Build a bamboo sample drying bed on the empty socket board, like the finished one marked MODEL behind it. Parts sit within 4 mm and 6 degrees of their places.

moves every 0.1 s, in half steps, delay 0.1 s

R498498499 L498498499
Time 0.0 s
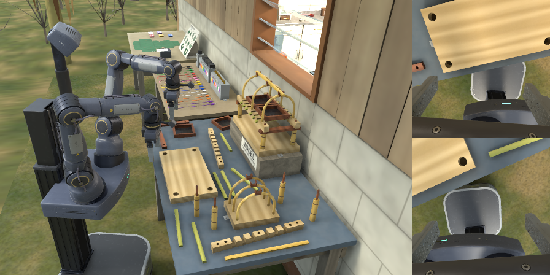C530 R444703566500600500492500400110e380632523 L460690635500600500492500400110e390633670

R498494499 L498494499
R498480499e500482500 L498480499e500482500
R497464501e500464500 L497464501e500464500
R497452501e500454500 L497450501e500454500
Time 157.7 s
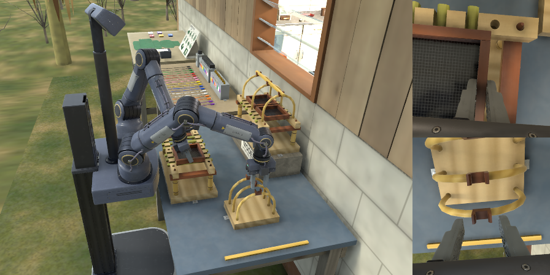C530 R555726538500600500597500524044e482639537 L482730593533594508523500403011e432621636

L497506501
hold
hold
L497500501498500499513
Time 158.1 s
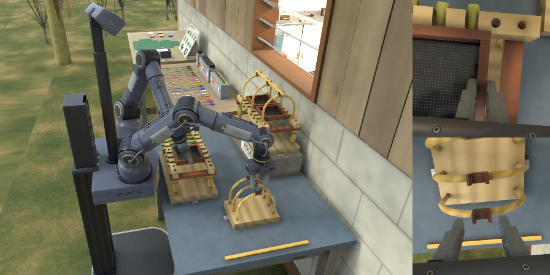C530 R555726538500600500597500524044e482639537 L482731593533594508523500403011e432621635

hold
hold
hold
hold
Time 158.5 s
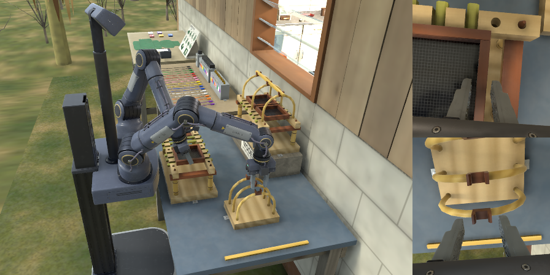C530 R555726538500600500597500524044e482639537 L482731593533594508523500403024e432621635

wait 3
L497494501
L498474504
L497454512500500500504
L492450545499500502500
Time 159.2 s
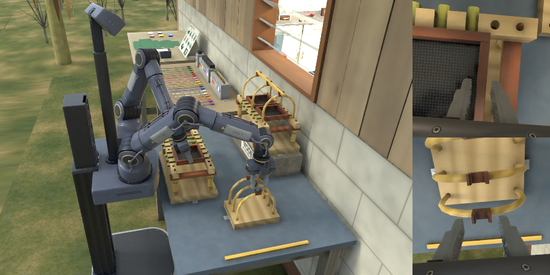C530 R555726538500600500597500524044e482639537 L482728593533594508523499403024e432620636

L488460583497500505500
L486478609499500506500
L485492612499502506500
L485502612499502506500
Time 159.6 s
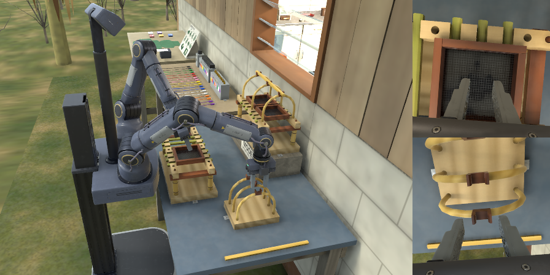C530 R555726539500600500597500524044e482639537 L480721610530595507523499403028e426615652

L485506612498500508500
L484508614499500506500
R497498501 L485510612499502506500
L485510612499502506500
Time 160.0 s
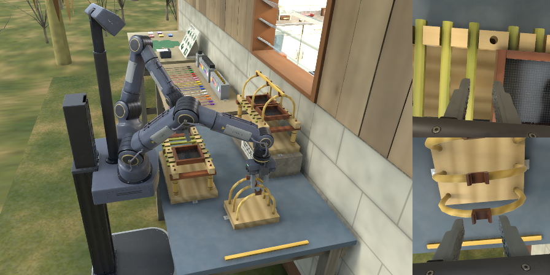C530 R555726538500600500597500524044e482639537 L477723634526597505522499402028e420613668

L484512610499500506500
L485514612499500506500
L485514612499502506500
R497498501 L485514610499502506500
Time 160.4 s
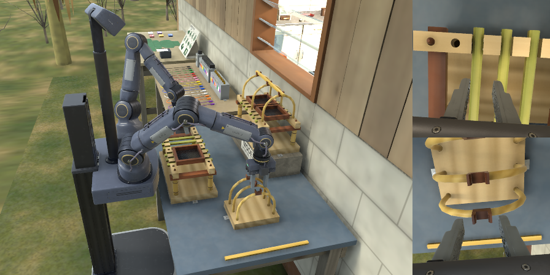C530 R555726538500600500597500524044e482639537 L474726658521598503521499402028e412614680

L484514610499502506500
L485514612499500506500
L485514610499500506500
L485514610501502507500
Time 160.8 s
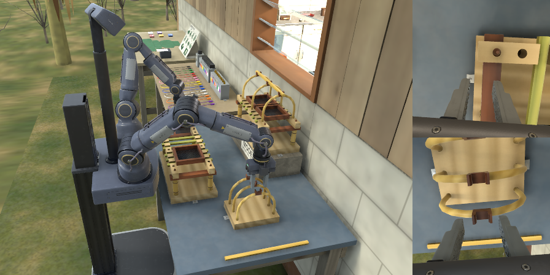C530 R555726539500600500597500524044e482639537 L471729681517599502521498402028e407615686

L485514610501502507500
L485516610499502506500
L485518610499502506500
L485520610499502506500
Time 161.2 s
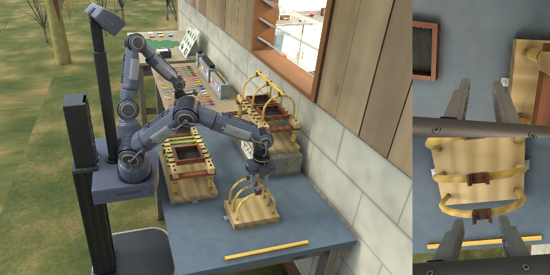C530 R555726539500600500597500524044e482639537 L469732705512599501520499402028e408617690

L485522606499502506500
L485526608499502506500
L485530608500502504500
L487534602500502504500
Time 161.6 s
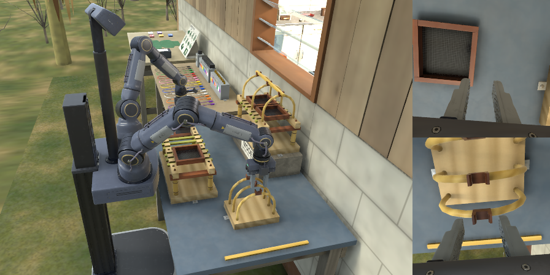C530 R555726539500600500597500524044e482639537 L466738728507600499518498402028e415622698

L488540600501502507500
L488550596
L487560589500500504500
L488574576500500504500
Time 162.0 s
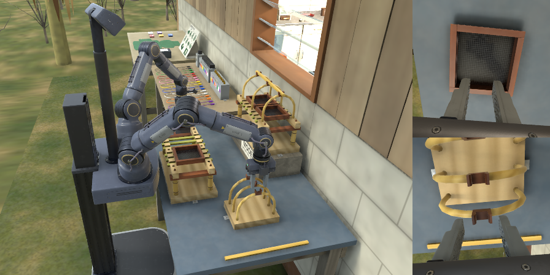C530 R555726539500600500597500524044e482639537 L463748749503600499517499402028e423631709

L492582560
L494574537502500501500
L498554514
L499530502
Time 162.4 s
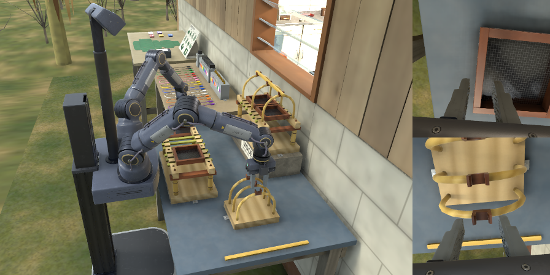C530 R555726539500600499597500524044e482639537 L462764760500600499517499402028e429645719

L498508499500500500500
L498498499
hold
L499500497
L501508498502502501500
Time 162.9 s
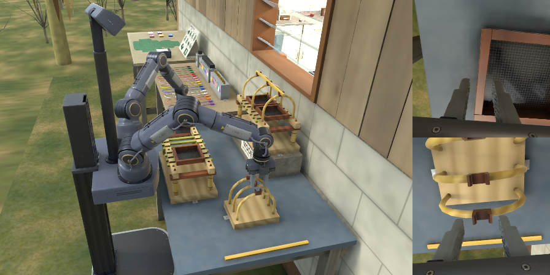C530 R555726539500600499597500524044e481639537 L462766761500600499517499402028e430648721

L503516499
L502522501503502499500
L498522499503500499500
L497522496
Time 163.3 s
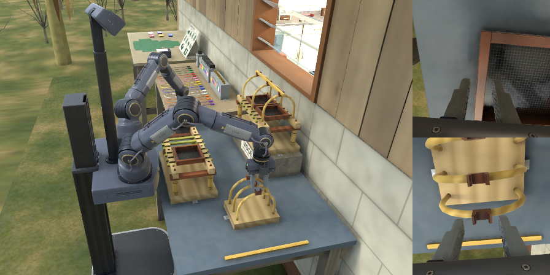C530 R555726539500600499597500524044e482639537 L462769761500600500516500401028e432650722

L498518499
L498510499
hold
hold
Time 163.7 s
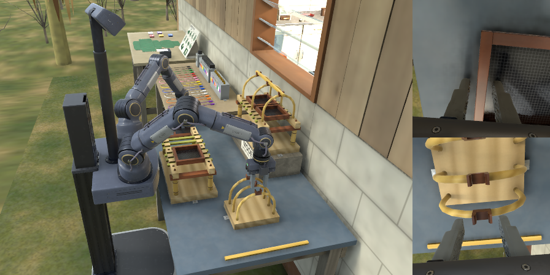C530 R555726539500600499597500524044e482639537 L462774761500600500516500401028e433652723

L500498500500500500472
hold
hold
hold
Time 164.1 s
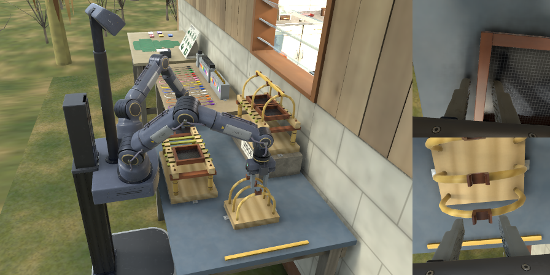C530 R555726539500600499597500524044e482639537 L462774761500600500516500401020e433653723

hold
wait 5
L497498496
hold
L499498497
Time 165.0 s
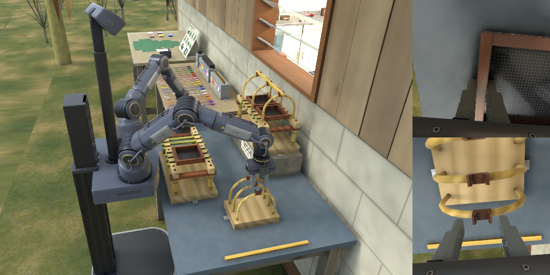C530 R555726539500600499597500524044e482639537 L462774760500600500516500401011e433652723

hold
hold
L499474497
L499448497
L498420495
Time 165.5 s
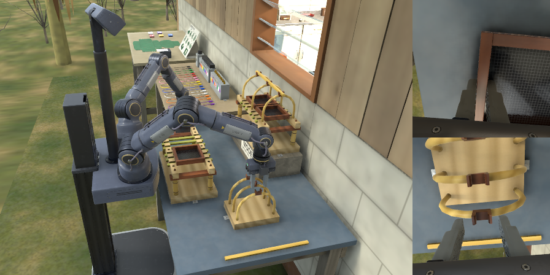C530 R555726539500600499597500524044e482639537 L463770760500600501516501401011e432651722

L498402490
L499394478
L499398469
L500404458
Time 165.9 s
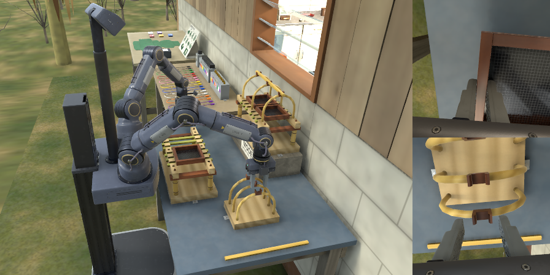C530 R555726539500600499597500524044e481639537 L463750757500600501516501401011e427639715

L500408445500498500500
L500418429
L501428419
L502442412497498501500
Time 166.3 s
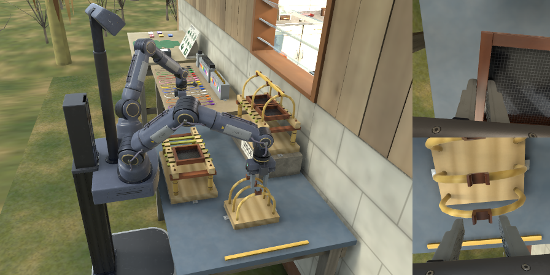C530 R555726539500600499597500524044e482639537 L463732745500600501517501402011e418626703

L502454406
L501466399498498499500
L502476397498498499500
L501484394500496500500
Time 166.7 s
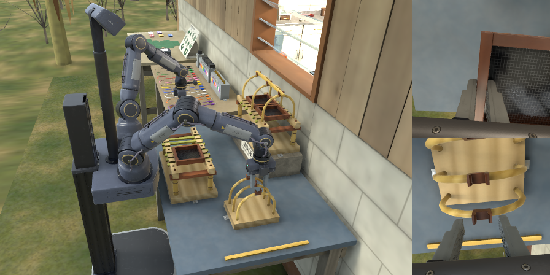C530 R555726539500600499597500524044e482639537 L464723724501600501519501402011e409619694

L501492394
L502496393497498501500
L501498394497498501500
L501498394498498499500
